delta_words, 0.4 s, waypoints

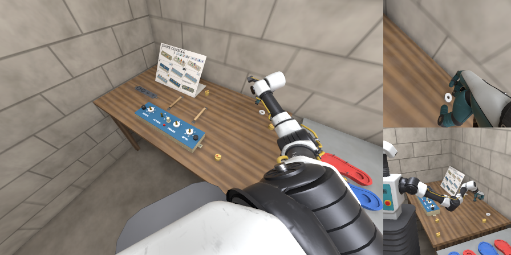R 408 533 619, -1 100 0, 44 0 90, 30, tips 16 16 107, 16 78 107, 6 44 74, -10 40 66, -22 39 60. Base. Head -25 52. Camera 671, 0 80 60, 100 0 0

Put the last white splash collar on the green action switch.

R right 103 down 2 away 29 cw 24 close 1t500500500i500500500m500500500r500500500l500500499 E501500
